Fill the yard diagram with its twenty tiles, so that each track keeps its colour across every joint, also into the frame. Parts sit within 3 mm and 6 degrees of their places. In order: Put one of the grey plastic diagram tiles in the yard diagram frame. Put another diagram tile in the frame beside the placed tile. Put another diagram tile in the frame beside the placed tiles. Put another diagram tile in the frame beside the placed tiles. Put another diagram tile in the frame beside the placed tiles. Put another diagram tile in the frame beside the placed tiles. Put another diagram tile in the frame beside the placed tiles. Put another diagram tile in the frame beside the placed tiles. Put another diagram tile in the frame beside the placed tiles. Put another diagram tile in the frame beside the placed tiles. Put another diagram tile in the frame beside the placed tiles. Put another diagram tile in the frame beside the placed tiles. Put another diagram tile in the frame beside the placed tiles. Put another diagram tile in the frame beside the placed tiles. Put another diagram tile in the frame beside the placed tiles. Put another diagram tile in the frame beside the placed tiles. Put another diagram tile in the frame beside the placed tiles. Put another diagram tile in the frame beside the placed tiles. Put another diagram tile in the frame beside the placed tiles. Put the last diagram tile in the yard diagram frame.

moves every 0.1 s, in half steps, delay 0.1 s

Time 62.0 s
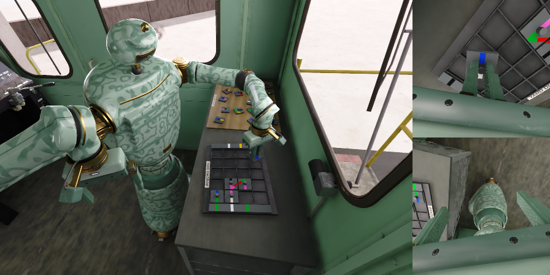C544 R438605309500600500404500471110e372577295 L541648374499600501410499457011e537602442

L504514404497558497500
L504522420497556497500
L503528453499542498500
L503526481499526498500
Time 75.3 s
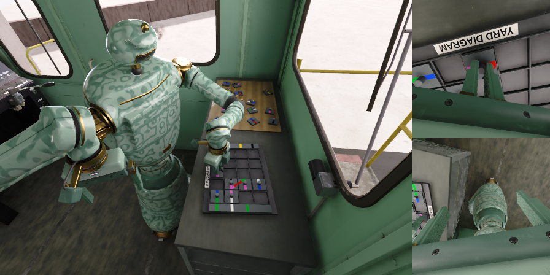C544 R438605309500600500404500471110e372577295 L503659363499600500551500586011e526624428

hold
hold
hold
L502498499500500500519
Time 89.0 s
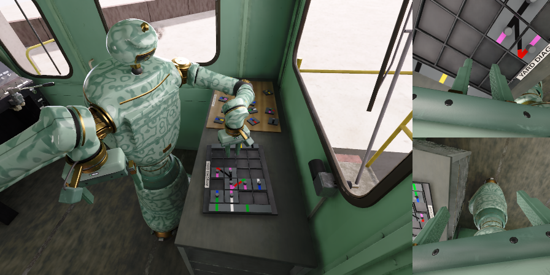C544 R438605309500600501404500471110e372577295 L520650380501600499403500475030e537615445

L520502605502536499500e511510600
L518500606502536499500e506500604
L519500608503538501500e501494611
L521500607501538502500
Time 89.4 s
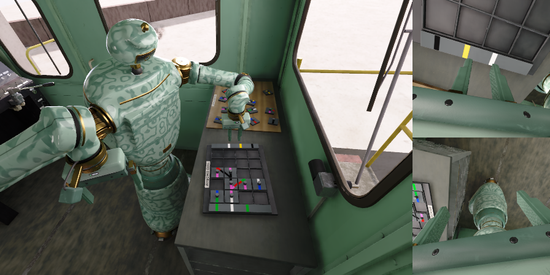C544 R438605309500600501404500471110e372577295 L524650403501600500400501502030e539617467

L520500605500536500500
L518500606502536499500
L519500608502536499500
L521500607502536499500e453498608
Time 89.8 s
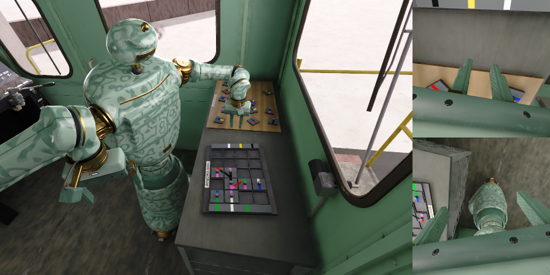C544 R438605309500600501404500471110e372577295 L528650422500600499403500525030e536616491

L521500607502536499500
L521502607501536502500
L519502608501536502500
L517502604502536499500
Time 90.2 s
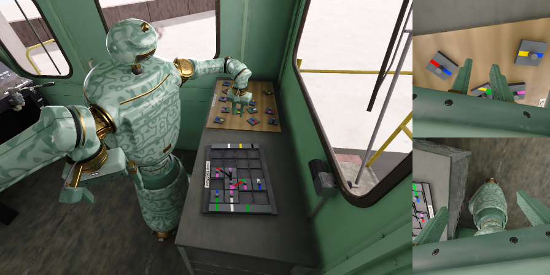C544 R438605309500600501404500471110e372577295 L532651444500600500413500549030e524613514

L517506593501536497500
L517510578501536497500
L512514552501528497500
L506514528499516498500
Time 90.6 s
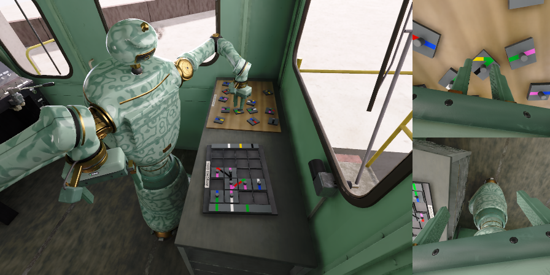C544 R438605309500600500404500471110e372577295 L536653465500600501431499572030e509588530

L503508512
L502502504500502500500
hold
hold
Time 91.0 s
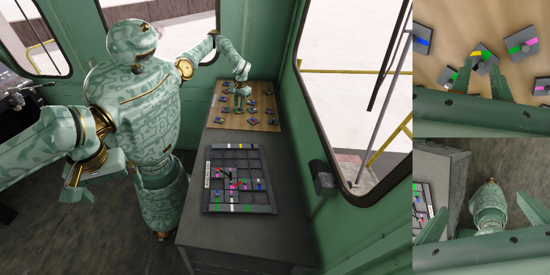C544 R438605309500600500404500471110e372577295 L537654468500600500434500575030e506584531

L499512503
L500524504
L500526504
L499520503
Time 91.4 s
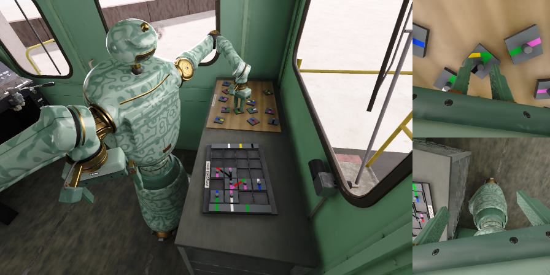C544 R438605309500600500404500471110e372577295 L537658468500600500434500575030e506584531

L498510501
hold
hold
L500500500500500500470
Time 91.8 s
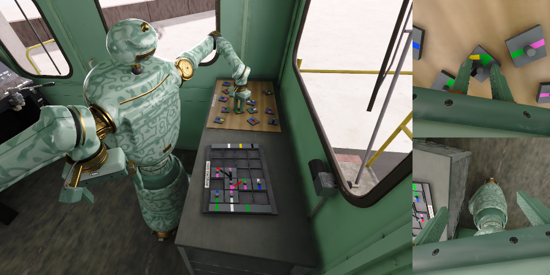C544 R438605309500600500404500471110e372577295 L537660468500600500434500575030e507585531

hold
hold
hold
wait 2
L500488500
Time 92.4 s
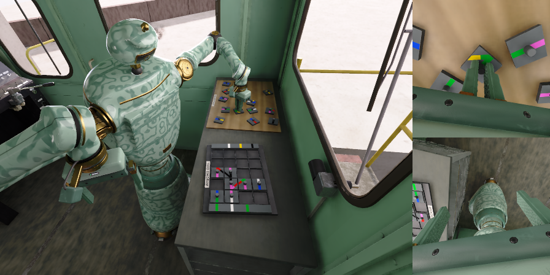C544 R438605309500600500404500471110e372577295 L537660468500600500434500575011e507585531

L498472496
L497456479500494500500
L495446454501488502500
L493460429499478503500e560626463
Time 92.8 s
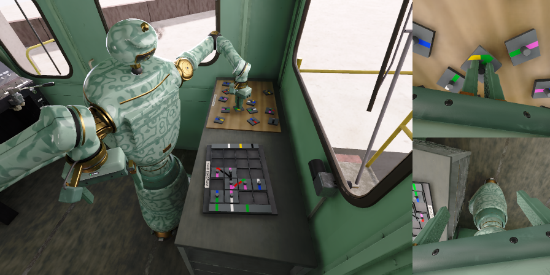C544 R438605309500600500404500471110e372577295 L536654467500600500433500574011e507585531

L492478412499470503500e578658429
L494488398500466500500
L495494389502466499500
L492498388500466500500
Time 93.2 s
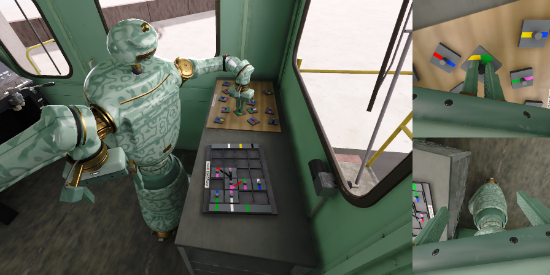C544 R438605310500600500404500471110e372577295 L535648446499600500418499557011e522612517

L491498390500464500500e559504395
L492498392499462498500
L492498392497462499500
L492498392498464501500
